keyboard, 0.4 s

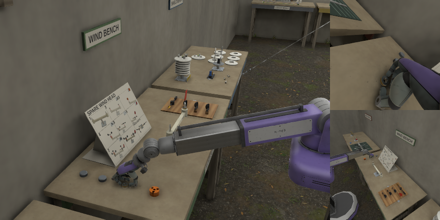R -155 942 1149, -1 100 0, -99 -1 12, 15, tips 16 23 104, 17 72 104, 6 36 87, -8 32 78, -18 33 70. Base. Camera 938, 1 44 90, 100 -2 0

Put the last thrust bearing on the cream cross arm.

> x8 thumb 0 4 0 index 0 -6 0
